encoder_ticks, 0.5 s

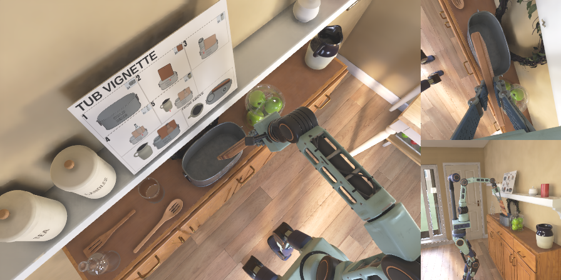R joints 66 6 55 92 -4 66 87, 512 -121 344, 32 -5 -95, 94 -12 32, 14. Torso joints 399. Base. Camera 383 212 1154, 26 -25 -93, -70 -72 0
2798,2112,2672,3100,2003,2796,3034,14,399,0,0,2048

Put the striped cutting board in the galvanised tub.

2699,2173,2704,3066,1913,2793,3178,0,399,0,0,2048
